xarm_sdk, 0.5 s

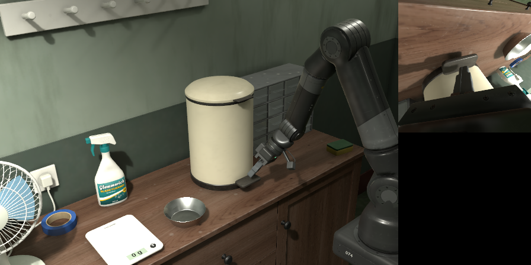R 142 -469 71, 47 -40 -79, 86 39 32, 0. Camera 1051 482 842, -53 -74 -42, -80 60 -5
arm.set_servo_cartesian([142.4, -468.8, 71.4, 157.8, 31.8, 102.0])
arm.set_gripper_position(0)

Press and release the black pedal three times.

arm.set_servo_cartesian([143.0, -468.1, 55.1, 157.8, 31.8, 102.0])
